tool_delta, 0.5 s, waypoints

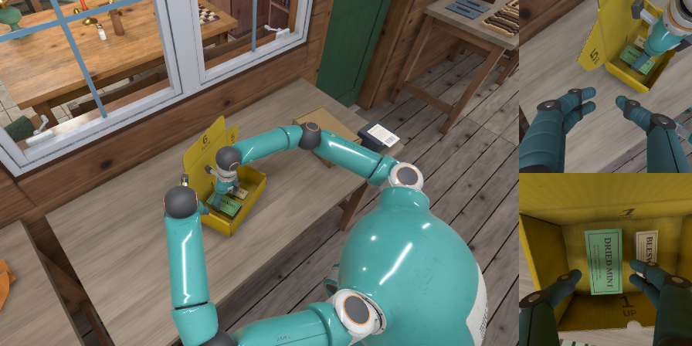R -82 936 618, -9 99 6, 51 -1 86, 68, tips 0 -43 145, 12 42 147, -12 42 146. L -169 780 468, -13 89 44, 99 11 6, 28, tips 0 23 146, 12 -22 147, -12 -22 147. Base. Camera 1006, 3 79 62, 100 -4 0

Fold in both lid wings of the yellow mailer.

R501504476500500500481t500512500i500488500m500488500 L504501500498500507500t500500500i500500500m500500500 B500500500
